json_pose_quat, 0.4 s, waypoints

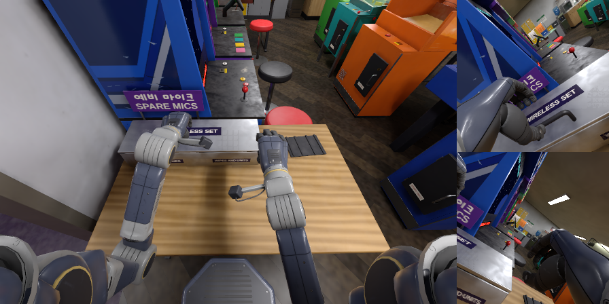R 459 -100 222, 72 0 -69, 69 1 72, 24, tips 15 27 125, 21 67 126, 4 66 125, -13 67 122, -28 69 109. L 530 140 210, 42 0 -91, -91 -1 -42, 45, tips 15 -16 124, 21 -76 125, 4 -77 125, -12 -77 121, -27 -80 109. Base. Head 0 52. Camera 107 0 644, 61 0 -79, 0 -100 0
{"right": {"position": [0.459, -0.100, 0.222], "rotation": [0.278, 0.647, 0.653, 0.278], "gripper": 0.024, "thumb": [0.015, 0.027, 0.125], "index": [0.021, 0.067, 0.126], "middle": [0.004, 0.066, 0.125], "ring": [-0.013, 0.067, 0.122], "little": [-0.028, 0.069, 0.109]}, "left": {"position": [0.530, 0.140, 0.210], "rotation": [0.151, -0.693, 0.688, -0.153], "gripper": 0.045, "thumb": [0.015, -0.016, 0.124], "index": [0.021, -0.076, 0.125], "middle": [0.004, -0.077, 0.125], "ring": [-0.012, -0.077, 0.121], "little": [-0.027, -0.080, 0.109]}, "base": [0.000, 0.000, 0.000], "head": [-0.001, 0.908]}

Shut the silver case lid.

{"right": {"position": [0.458, -0.105, 0.223], "rotation": [0.274, 0.649, 0.654, 0.275], "gripper": 0.034, "thumb": [0.015, 0.019, 0.125], "index": [0.021, 0.074, 0.126], "middle": [0.004, 0.074, 0.125], "ring": [-0.013, 0.075, 0.122], "little": [-0.028, 0.077, 0.109]}, "left": {"position": [0.526, 0.143, 0.214], "rotation": [0.153, -0.693, 0.687, -0.155], "gripper": 0.056, "thumb": [0.015, -0.008, 0.124], "index": [0.021, -0.085, 0.125], "middle": [0.004, -0.086, 0.125], "ring": [-0.012, -0.086, 0.121], "little": [-0.027, -0.088, 0.109]}}
